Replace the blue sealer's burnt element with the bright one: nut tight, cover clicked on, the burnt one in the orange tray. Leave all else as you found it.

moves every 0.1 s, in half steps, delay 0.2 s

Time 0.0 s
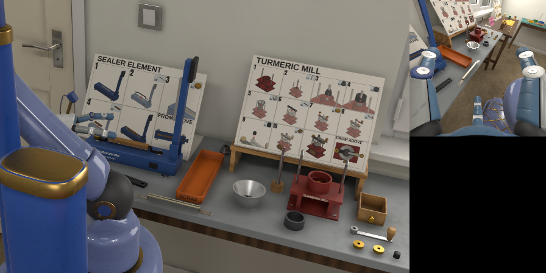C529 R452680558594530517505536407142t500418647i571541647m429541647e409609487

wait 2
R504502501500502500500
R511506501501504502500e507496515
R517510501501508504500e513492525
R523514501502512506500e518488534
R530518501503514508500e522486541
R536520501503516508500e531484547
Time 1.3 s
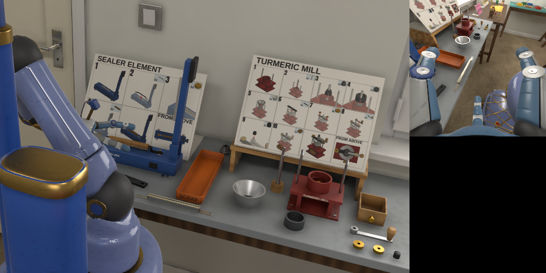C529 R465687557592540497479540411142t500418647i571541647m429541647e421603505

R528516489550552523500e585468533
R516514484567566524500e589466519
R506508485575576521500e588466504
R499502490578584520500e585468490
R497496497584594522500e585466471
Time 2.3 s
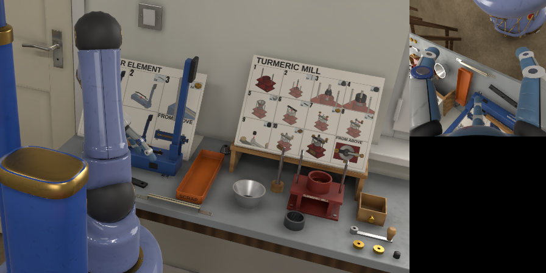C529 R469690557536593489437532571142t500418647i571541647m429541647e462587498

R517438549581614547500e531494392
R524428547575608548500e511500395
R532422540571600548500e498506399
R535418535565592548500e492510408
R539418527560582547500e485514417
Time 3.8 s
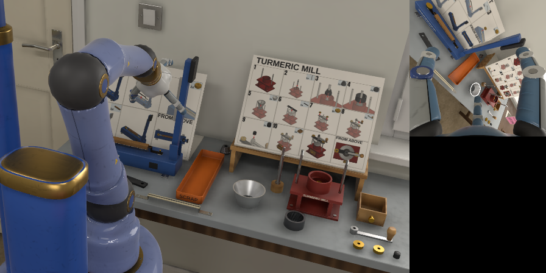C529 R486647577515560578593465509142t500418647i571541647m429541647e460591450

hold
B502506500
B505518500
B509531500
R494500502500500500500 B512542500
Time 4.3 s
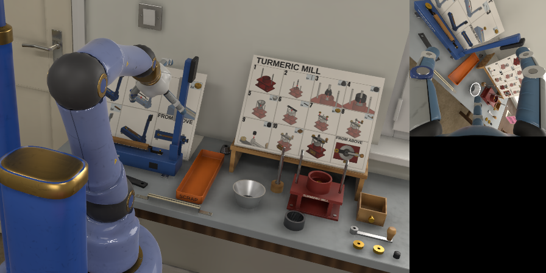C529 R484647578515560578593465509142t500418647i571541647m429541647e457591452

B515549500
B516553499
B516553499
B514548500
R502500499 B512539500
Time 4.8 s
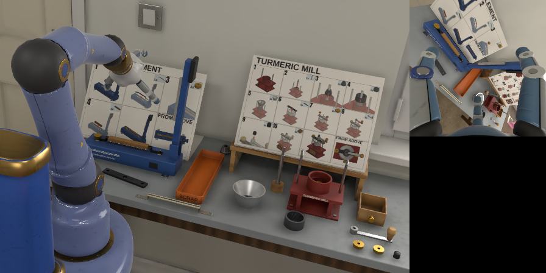C529 R462648593515560578593465509142t500418647i571541647m429541647e436591467

B508528500
B504514500
hold
hold
hold
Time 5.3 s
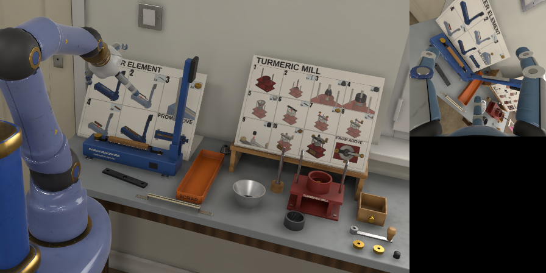C529 R452648600516560578593465509142t500418647i571541647m429541647e426591474

hold
hold
R502512512t500502500i499499500m501499500
R504528524497498497500t500507500i494496500m506496500
R507550540487492494500t500512500i490494500m510494500
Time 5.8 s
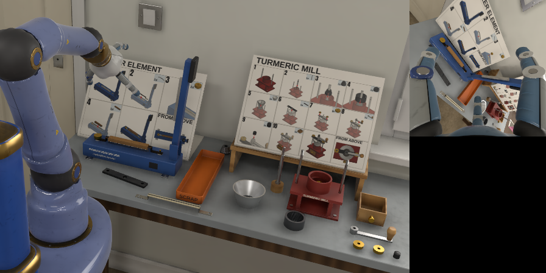C529 R452648601515560578593465509142t500419647i571541647m429541647e426591475

R508566550479486488500t500511500i490495500m510495500
R508576556469480483500t500509500i491495500m509495500
R508578556462472481500t500506500i491495500m509495500
R509574552458468481500t500505500i491495500m509495500
R507570546458466481500t500505500i491495500m509495500
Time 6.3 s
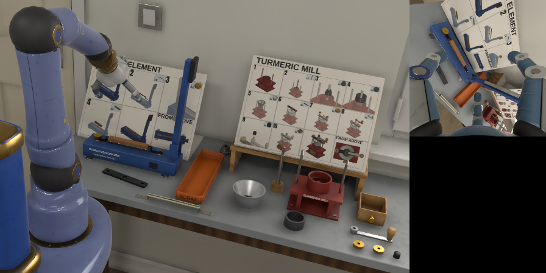C529 R454666613513575565586459530115t500434647i556532647m444532647e433585500

R505564540457464485500t500506500i491495500m509495500
R507564540458462489500t500507500i490494500m509494500
R509566539459460491500t500508500i490494500m510494500
R507568540459458493500t500508500i490494500m510494500
R505572540460458494500t500508500i490494500m510494500
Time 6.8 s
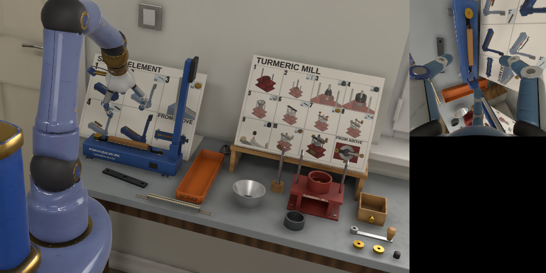C529 R456684624507593536563468571087t500444647i542524647m458524647e438589530

R508580542461458498500t500508500i489494500m511494500
R507590540465462501500t500510500i495497500m505497500
R506598536469466502500t500512500i495497500m505497500
R504590524482478502500t500512500
R502576512492490501500t500505498i491495497m509495497
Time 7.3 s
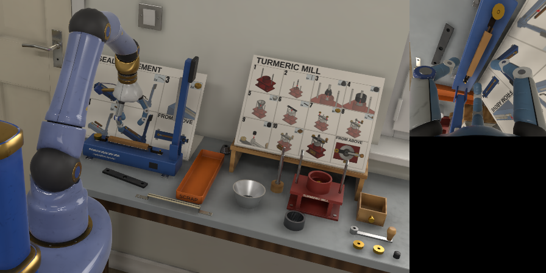C529 R457706633501600504532496595059t500458647i530518647m469518647e445606559

R501556504498496501500t500518494i476486489m525486489
R501542502t500505499i496498499m504498499
R500522500t500499502i508505503m492505503
Rt500493503i515508505
Ri509505502m491505502
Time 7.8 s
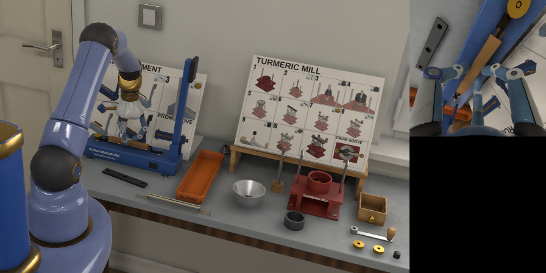C529 R457721635500600499527501596035t500471645i520512644m480512644e447614567

hold
hold
hold
R500502500503502501500t500505500i496498500m504497500
R500504500
R502502499503500501500t500505500i496498500
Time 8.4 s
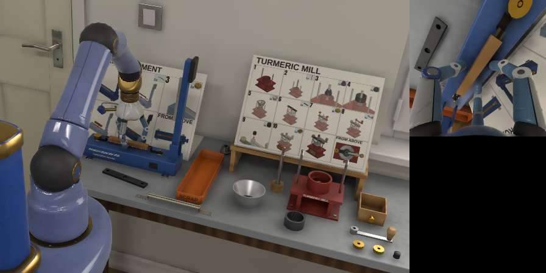C529 R457721635500600500528500596049t500468647i528516646m472516646e447614567

Rt500505500i496498500m504498500
R500500500t500505500i496498500m504498500
Rt500505500i496498500m504498500
Rt500505500i496498500m504498500
Rt500499500i496498500m504498500
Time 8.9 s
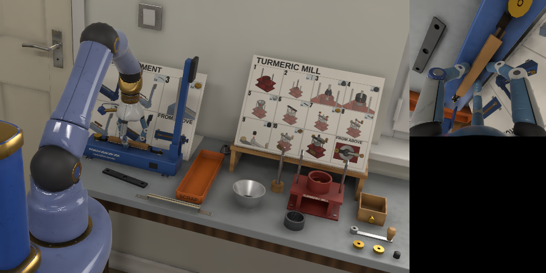C529 R457721635499600501528499596034t500476647i522513646m478513647e448614567

Rt500499500i496498500m504498500
Ri496497500m504498500
Ri496497500m504498500
Ri496497500m504497500
Ri496498500m504497500
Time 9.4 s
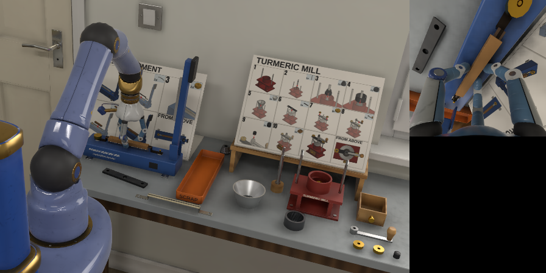C529 R457721635499600501528499596026t500475647i516510646m483510647e448614567

Ri496498500m504497500
Ri496497500m505497500
Ri496497500m505497500
Ri500500499m506496499
Ri501500499m506496499
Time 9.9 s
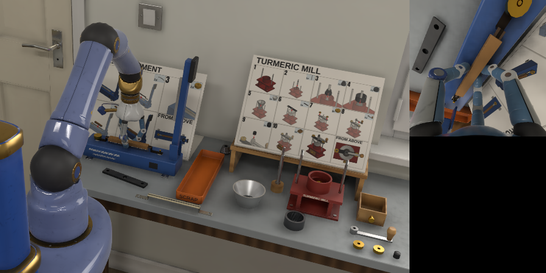C529 R457721635499600502528499596019t500475647i512507647m488507648e448614567

Rm506495499
Rt500502499i499499499m503497498
Rt500515494i484490491m517488488
Rt500527486i470482477m530481472
Rt500534479i465479466m536476461
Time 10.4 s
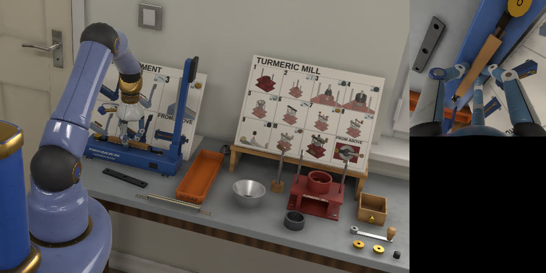C529 R457721635499600501528499596014t500476647i510507645m494506647e448614567

Ri469479469m533477463
Ri468479467m533477464
R500492500i468479468
R500490500
R500484500m533477463
R500486500
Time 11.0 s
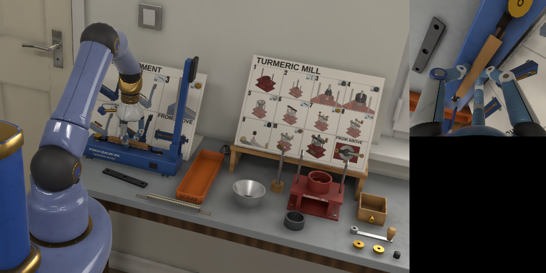C529 R457720635499600502528499596009t500478646i506506644m496506645e448614566

R500486500
R500484500
R500482500
R500480500
R499484498
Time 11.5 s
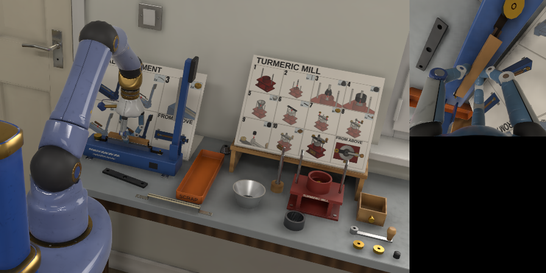C529 R457716635499600502528499596009t500478646i506506644m496506645e447612565

R500488500
R500492500
hold
hold
hold
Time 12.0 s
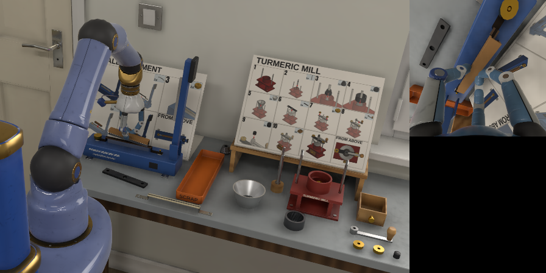C529 R457714635499600502528499596009t500478646i505506644m496506645e447611564

R493486498t500528485i474482476m529479471
R482472498500496500500t500523489i479485483m524482479
R456470494502482499500t500519491i482487486m520484483
R430478494502468499500t500517493i485489489m518486486
R420488493502456499500t500516493i487490490m516487487
R422496495501450497500t500515494i488491492m515488489
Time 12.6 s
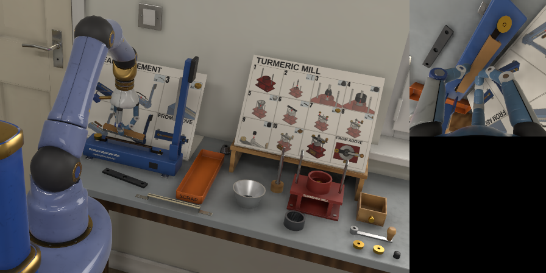C529 R449709634499600503516498599010t500477646i506506644m496506646e444607561

R430498494503446497500t500514494i489492493m514489490
R435500495503444497500i490492493m513489490
R439502495504444499500t500513495m512490491
R442504496503446497500i491493494
R444504496503446497500
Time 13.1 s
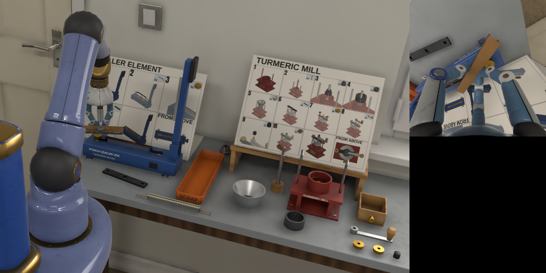C529 R430708632500600505468495595010t500477647i506506644m496506646e439605559

R444506496503446497500t500513495m511490492
R443510494503446495500
R442514492503446495500
R444524489503446495500m511491492
R445536487503446495500
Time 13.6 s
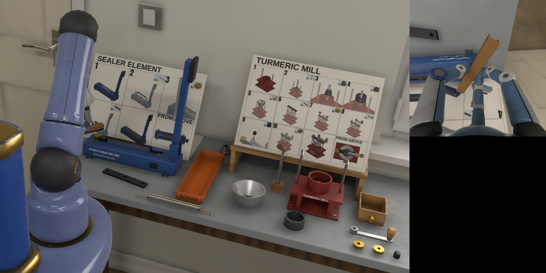C529 R415711631501600509427495568010t500476647i506506644m496505646e435605559

R448556484503448495500
R459572484503452495500i492493495
R475574487501468497500
R489564491501484497500t500512495
R497548497502494499500
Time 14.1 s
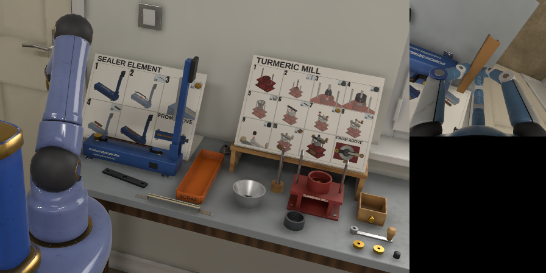C529 R404726628501599511405498532010t500476647i507506644m496506646e431611565

R499532498
R502516499500500500500
hold
hold
R500500500t500509497i494495496m508493494
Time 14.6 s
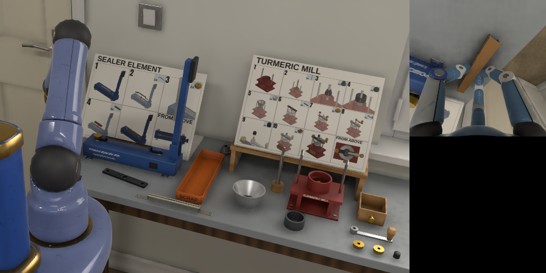C529 R403733627502599512404498529010t500476647i507506644m496506646e430614568

R500498500t500503499i498498499m503497498
Rt500499500i501500500m499500500
Rt500499500i501501500m499501500
Rt500499500i501501500m499501500
Rt500498500i502501500m498501500
Rt500494499i507503500m494503499
Rt500493499i512505501m486506500
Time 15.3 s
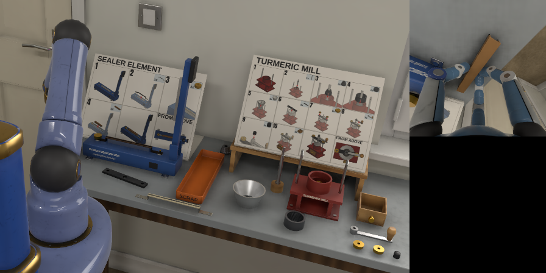C529 R403733627502599512404498529016t500474647i508507645m494508646e430614568

Rt500496499i511505501m486505500
Rt500501500i508503501
R500490500t500504501
R500472500t500504501i502501501
R504458501501516502500t500504500
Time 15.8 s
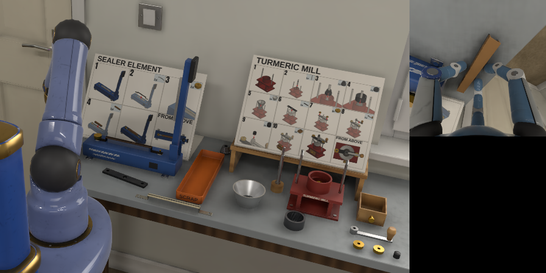C529 R403733627502599512404498529037t500469646i521512646m479513646e430614568

R510450505499544504500m499500501
R516452509499570509500
R519462513499586511500m499500500
R521472512499592511500
R519478513499594509500
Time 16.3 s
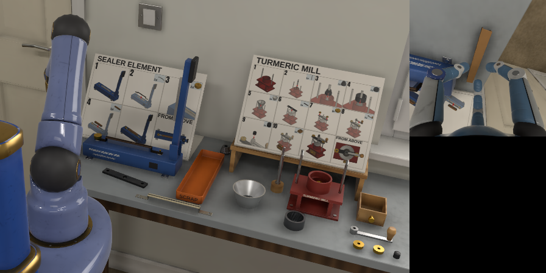C529 R406722628501599511421494561036t500474647i522513647m478513647e430609563

R518482511499594509500
R516484509499594509500
R518484511499594509500
R518486511498594507500
R518486511500594506500
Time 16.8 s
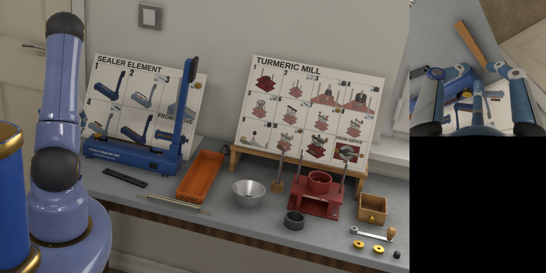C529 R410717631500600508494492599036t500474647i522513647m477513646e426608561

R518488509500594506500
R518488509498596507500
R518490511498596507500
R520492510497594505500
R520492510499594504500
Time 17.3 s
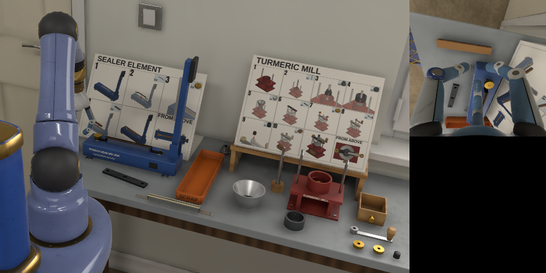C529 R415713634500600506572496569036t500474647i522513647m477513646e422608562

R522492509499594504500
R522492509499594503500
R525494511497594503500
R525498513497594503500
R530500513499592503500
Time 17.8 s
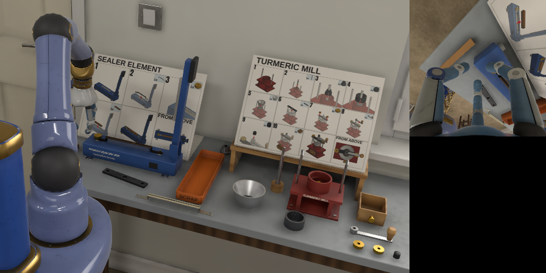C529 R421712637500600503600501491036t500474647i522513647m477513646e419611563

R532504514499588503500
R532510514498572501500
R527520512498552501500
R517520507500530500500
R508512504
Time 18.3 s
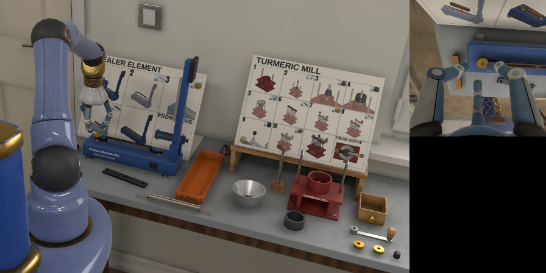C529 R428713640499600501567502426036t500474647i522513647m477513646e417616568

hold
hold
hold
R501508496t500501500i498499500m501500500
R501516496t500504499i494496498m505497499
R501522497t500502500i498499500m501499500
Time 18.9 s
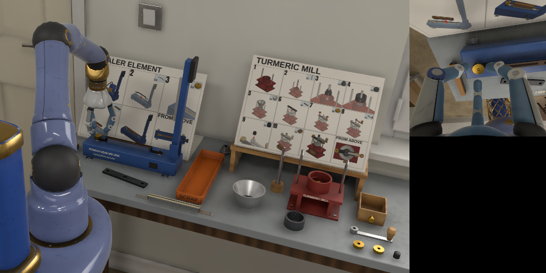C529 R430715641499600501560502420036t500474647i522513647m477513646e417617568

R501524497t500502499i497498499m503498499
R499516498t500506498i493496497m507496497
R500506500t500500501i502501501m500500501
Rt500499501
Ri505503502m497502502
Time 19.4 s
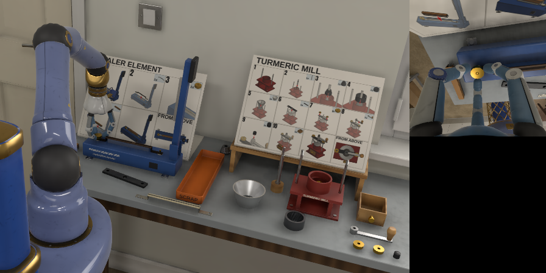C529 R430720640499600501560502420024t500479645i516509645m482510645e417618570

Rt500502501i499500501m501499501
Rt500505500i496498500m504497500
Rt500505500i495498500m505497500
Rt500506500i495497500
Rt500501500i495497500m501500499
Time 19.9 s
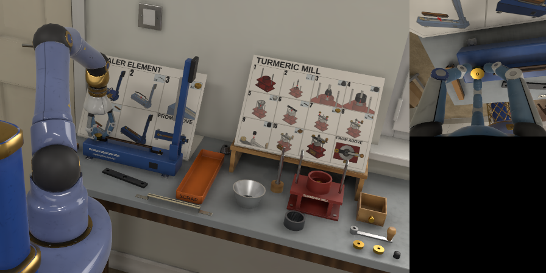C529 R430720640499600501560502420025t500480647i518510647m482510647e417618570

Rt500505497i494497497m508496496
Rt500512493i486492491m517490491
Rt500516492i483490489m520489489
R500498500500498500500
Rt500514494
R500498500500494500500
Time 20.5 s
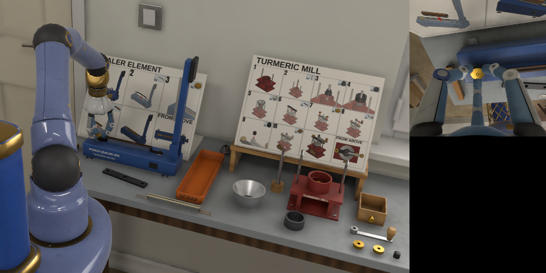C529 R430721640499600501560502420020t500482646i515508646m483509647e417618570

R500498500500472500500
R500498500500444500500
R502498499501412497500
R502498499501390497500t500514493i482489489m520490489
R502500499499380498500t500516492i480488487m522489487
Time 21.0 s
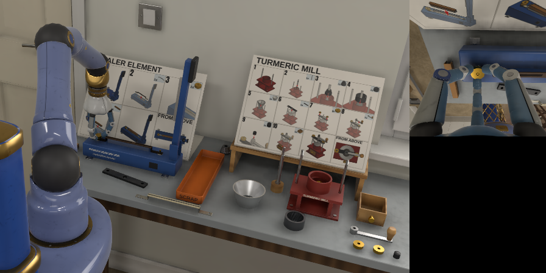C529 R430721640499600501580502440020t500482646i515509646m483508647e420617570

R502500499500376500500t500518490i478486485m524488485
R502500499500374500500t500519490m525488485
R502500499499376498500i477486484
R502500499499376498500m525489485
R502500499499376498500
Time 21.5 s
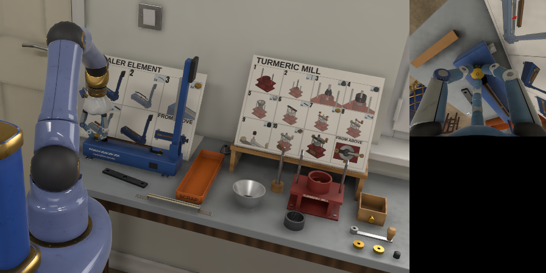C529 R430720640499600502590500544020t500482646i515509646m484508646e429616570

R503500501500376500500i478483484m526497486
R503500501498374501500i479482484m527498487
R503500501498376501500
R500502500499376498500
R500502500499374498500
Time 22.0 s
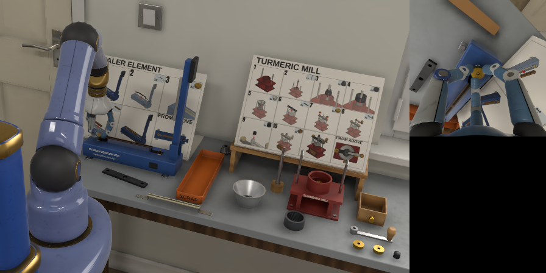C529 R430720640499600501500499600019t500483646i516509647m484505646e438616570

R498502501500374500500m524495487
R498502501500376500500
R497502499499376498500
R499502498499376498500
R499502498499376498500
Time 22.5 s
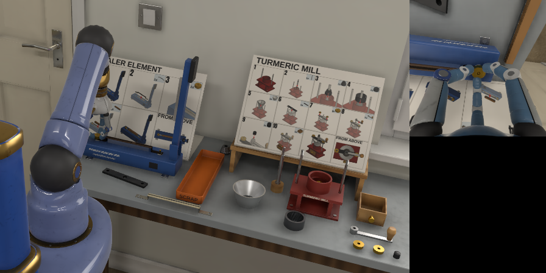C529 R430720641499600502410498543019t500483646i517508647m486507646e446618570

R499502496499376498500t500517491i475484483m524495487
R499502496499376498500
R501504496499376498500
R501504496499378498500e539520502
R501502497497394499500i474484483m525496487
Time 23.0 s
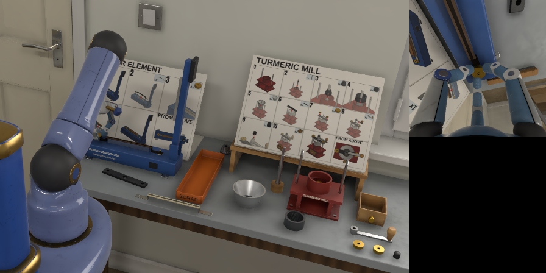C529 R430720641499600502422500437019t500484646i517509647m485507646e454621571

R503504497498416501500
R503504497500450500500
hold
hold
hold
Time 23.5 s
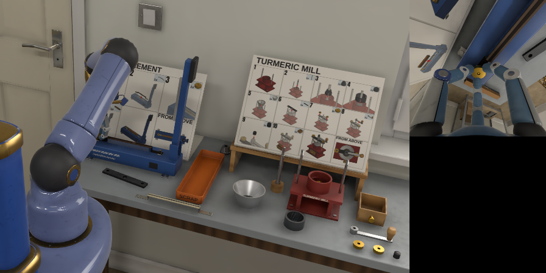C529 R430720641499600502484501401019t500484646i517508647m486508646e460624571

R503502497500504500500t500508496i486492493m512497495
R504500499500510500500t500499500i499500500m501500500
R504496499500532500500i501500500m499500500
R504492499500558500500t500499500i501501500m499501500
R503490497498590501500t500499499i501501499m500501499
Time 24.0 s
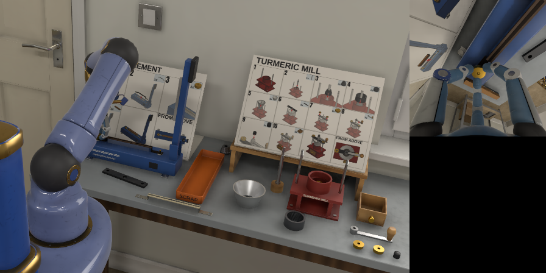C529 R430719641499600502475502403023t500481646i519509647m484508647e459624571

R501488497498612501500t500498500i502502500m500500499
R500492500500622500500t500498500i502501500m499500499
R500496500501624502500
R500498500501624502500t500499500i500501500m498501500
R500498500500624500500t500498500m498502500
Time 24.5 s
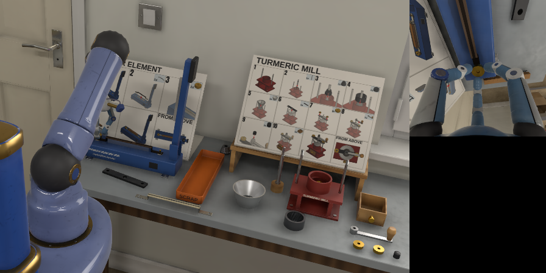C529 R430718640499600502406500465027t500479646i521510647m482510646e452619569

R500498500500624500500t500498501
R500500500501622502500m499501501
R500500500501622502500
R500498500501624502500
R500498500501624502500
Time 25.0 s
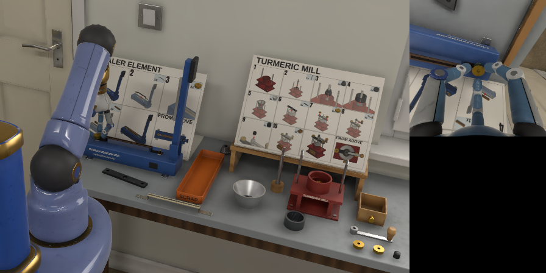C529 R430718640499600502428498569030t500477647i520511647m480511647e443616569

R500500500498624501500
R500500500498624501500
R500498500501624502500
R500498500503626501500
R500498500500626500500
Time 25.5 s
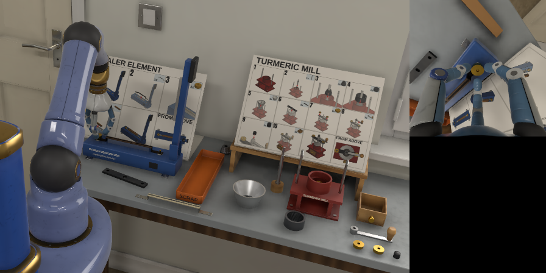C529 R430718640499600501530499595030t500477647i520511647m480511647e435615569

R500500500500624500500
R500500500501622502500
R500498500501622502500
R500498500501624502500
R500502500500624500500
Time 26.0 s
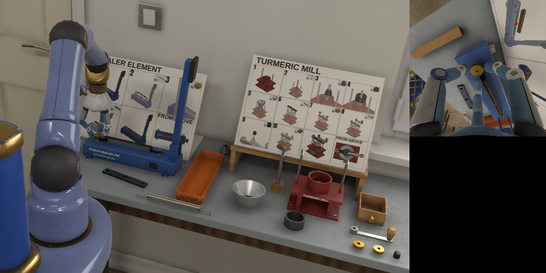C529 R430717641499600501599501514030t500477647i520511647m480511647e426615569

R500508500500622500500
R500512500500606500500
R500514500500584500500
R502510499500548500500
R500504500500518500500
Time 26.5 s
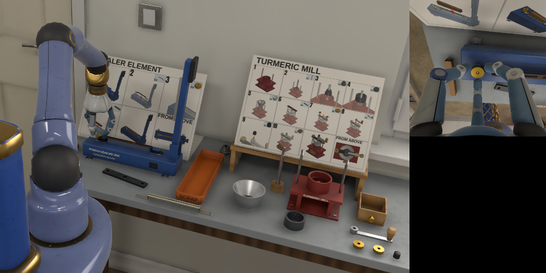C529 R430720641499600501566502425030t500477647i520511647m480511647e418618570

hold
hold
Rt500503500i497499500m503498500
R502498499500498500500t500506500i495498500m505497500
Rm505497500
R500500500500498500500i495497500m501500499
